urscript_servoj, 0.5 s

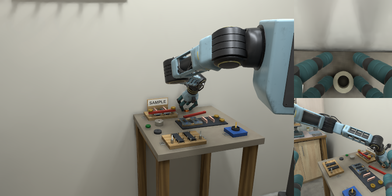R joints -8 52 3 137 125 -55 31, 337 -80 317, 7 100 -7, 100 -7 0, 112, tips 19 -66 131, 19 66 131, -19 66 131, -19 -66 131. L joints 62 39 -79 64 -139 54 -26, 667 342 26, 52 24 -82, 41 -91 0, 25, tips 19 20 131, 19 -21 131, -19 -21 131, -19 22 131. Torso joints 776. Base. Camera -623 359 468, 94 15 -29, 15 -99 -2
servoj([-0.1405, 0.9015, 0.0450, 2.3893, 2.1875, -0.9572, 0.5332]) # right
rq_move(0) # right
set_thumb([0.019, -0.066, 0.131]) # right
set_index([0.019, 0.066, 0.131]) # right
set_middle([-0.019, 0.066, 0.131]) # right
set_ring([-0.019, -0.066, 0.131]) # right
servoj([1.0806, 0.6812, -1.3830, 1.1092, -2.4209, 0.9429, -0.4572]) # left
rq_move(197) # left
set_thumb([0.019, 0.020, 0.131]) # left
set_index([0.019, -0.021, 0.131]) # left
set_middle([-0.019, -0.021, 0.131]) # left
set_ring([-0.019, 0.022, 0.131]) # left
set_torso([0.776])
set_base([0.000, 0.000, 0.0000])

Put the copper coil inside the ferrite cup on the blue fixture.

servoj([-0.1404, 0.9026, 0.0475, 2.3919, 2.1882, -0.9564, 0.5361]) # right
servoj([1.1607, 0.7933, -1.4011, 1.3068, -2.3528, 1.0218, -0.5005]) # left
rq_move(205) # left
set_thumb([0.019, 0.019, 0.131]) # left
set_index([0.019, -0.019, 0.131]) # left
set_middle([-0.019, -0.020, 0.131]) # left
set_ring([-0.019, 0.019, 0.131]) # left
set_torso([0.775])
